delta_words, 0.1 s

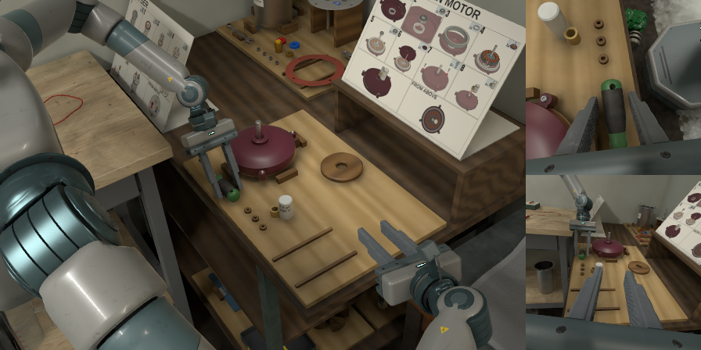R 138 803 741, -35 25 90, 93 1 36, 34. L -167 1016 1112, 24 88 -41, -85 -1 -53, 47. Base. Camera 1055, -5 66 75, 100 8 0

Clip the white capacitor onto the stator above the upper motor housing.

R right 0 L right 2 up 21 near 2 cw 1 B500500500
